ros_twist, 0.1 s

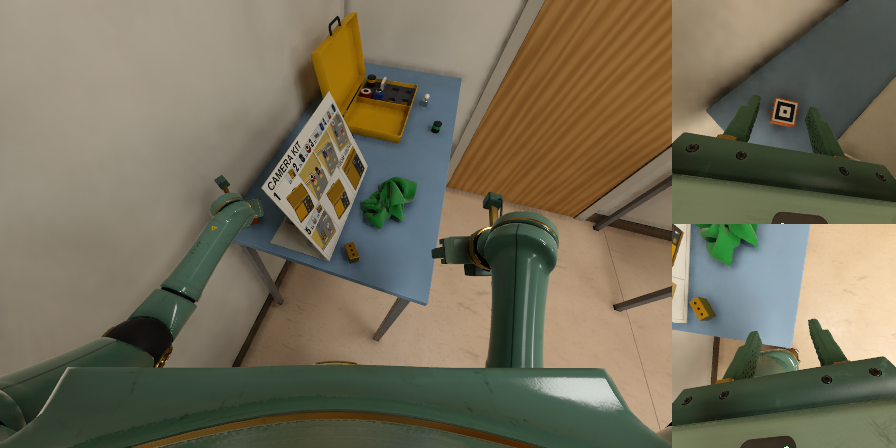R 364 -252 185, 41 0 -91, 1 -100 1, 59. L 572 272 63, 61 20 -77, 30 -95 -1, 57. Base. Head 0 56. Camera 109 0 676, 56 0 -83, 0 -100 0

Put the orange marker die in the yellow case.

right_twist: {linear: {x: 0.000, y: 0.000, z: 0.000}, angular: {x: 0.00, y: 0.00, z: 0.00}}
right_gripper: {position: 0.059}
left_twist: {linear: {x: 0.022, y: -0.004, z: -0.078}, angular: {x: 0.00, y: 0.00, z: 0.00}}
left_gripper: {position: 0.057}
cmd_vel: {linear: {x: 0.000, y: 0.000}, angular: {z: 0.00}}
head: {pan: 0.00, tilt: 0.00}
